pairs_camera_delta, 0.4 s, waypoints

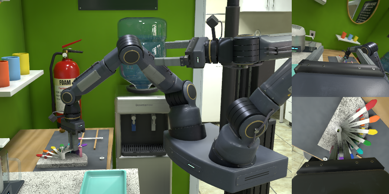R -304 210 1391, 0 97 24, -72 -17 68, 16. L 53 -127 949, -94 -1 33, 29 -50 82, 110. Base. Camera 600, 0 -97 -24

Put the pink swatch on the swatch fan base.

R: position x=+0 y=-17 z=-2 rotation rx=+0.5 ry=+0.1 rz=-0.5 grip=+6 | L: position x=+0 y=+0 z=+0 rotation rx=+0.0 ry=+0.0 rz=+0.0 | base forward=+0 left=-1 turn_left=+0.0
